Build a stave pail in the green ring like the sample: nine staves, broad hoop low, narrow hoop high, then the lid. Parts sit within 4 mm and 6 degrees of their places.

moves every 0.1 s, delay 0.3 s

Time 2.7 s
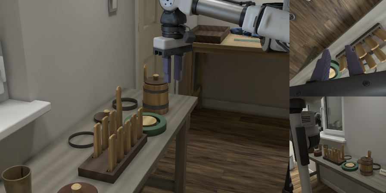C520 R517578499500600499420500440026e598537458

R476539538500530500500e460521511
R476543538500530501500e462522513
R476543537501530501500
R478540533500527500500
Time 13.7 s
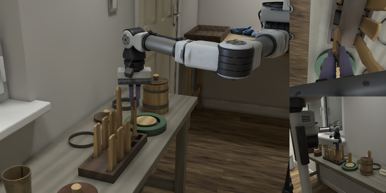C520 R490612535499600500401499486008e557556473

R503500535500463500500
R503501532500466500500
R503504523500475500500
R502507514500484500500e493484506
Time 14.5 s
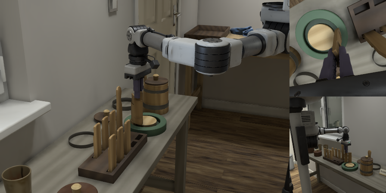C520 R492614559499600500449500414008e544557485

R500500501499500500500
R500501502
R500503502499501501500
R500504502
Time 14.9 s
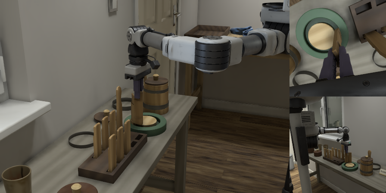C520 R492615560499600501449501414008e544555485

R500505502
R500507501
R500509500
R500510499
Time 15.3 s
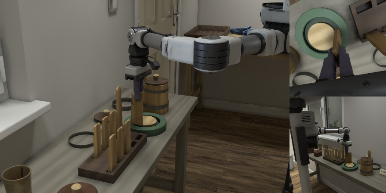C520 R492616561498600500448499414008e544555486

R500509499
R500507500500500500518
R500504500
hold
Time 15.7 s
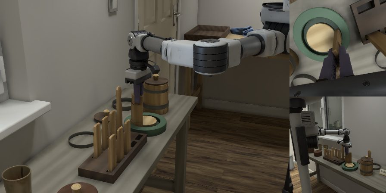C520 R492620561499600500448499414008e543557486

hold
hold
hold
hold
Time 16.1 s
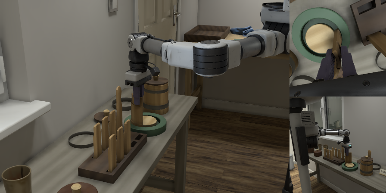C520 R492621561499600500448499414022e543559486

hold
R500493500
R500485500
R500476498500501500500e500486498
R499472494500504500500
R497478484500512500500
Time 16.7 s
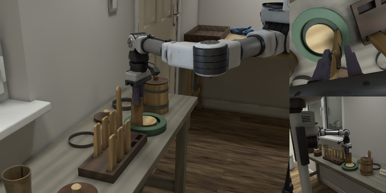C520 R492620561499600500448499414026e544558486

R495490473500521499500
R493497462500529499500e517499483
R492500454500535500500e522500479
R492500450500538500500
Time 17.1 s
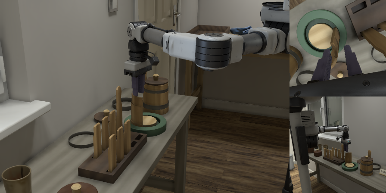C520 R492610558498600500442499419026e545553484

R492500450500539500500
R492501450500539500500
R492501451500538500500
R492501453500536500500
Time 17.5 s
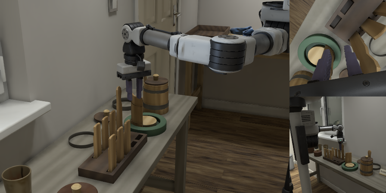C520 R488609539499600501411500455026e554553476

R492502458500533501500e513497491
R494507468499525501500e509498494
R497510480499516500500e506501496
R499508491500508500500
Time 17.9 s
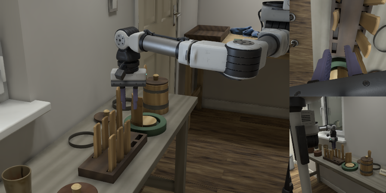C520 R485610518500600501400500509026e562556470

hold
hold
hold
R500504500
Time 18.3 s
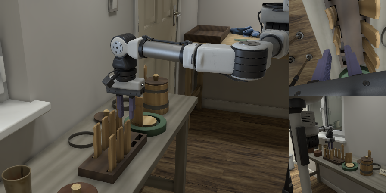C520 R484613509500600500406500535026e565556468

R500509500499500500500
R500517500
R500521501
R501519500
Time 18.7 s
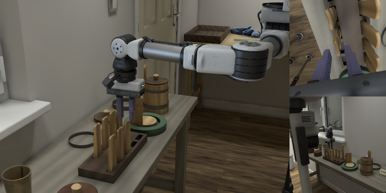C520 R484614508500600500406500535026e565556468

R500512500
R500505500
R500502500
hold
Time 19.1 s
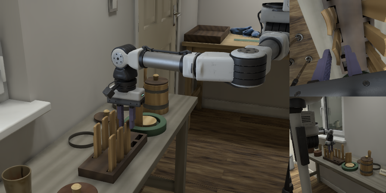C520 R484622509500600499406500535026e564560468

R500500500500500501474
hold
R500500500500500500500
hold
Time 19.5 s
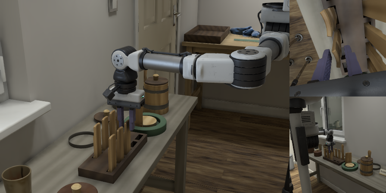C520 R484623509500600499406500535026e565561468

hold
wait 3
R500494500
R500486500
R500477501500499500500e499485498
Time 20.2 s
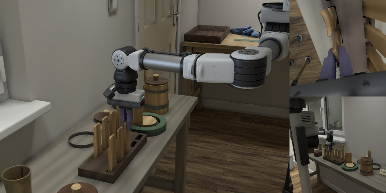C520 R484622509500600499406500535008e565561468

R501472502500497500500
R503478508500491500500
R505488514500483499500
R507495522500474499500
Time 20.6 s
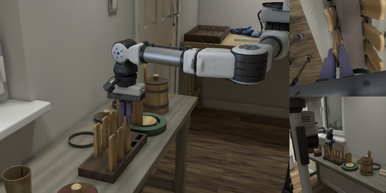C520 R484615509499600499406500534008e565558468

R509499527500467499500
R511500530500464500500
R511500530500464500500
R511500530500464500500
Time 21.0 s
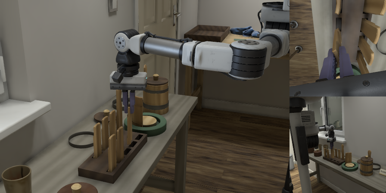C520 R486611516500600499400500505008e564555469

R511500530501463499500
R510500530501463499500
R510500530500463500500
R511500530500463500500
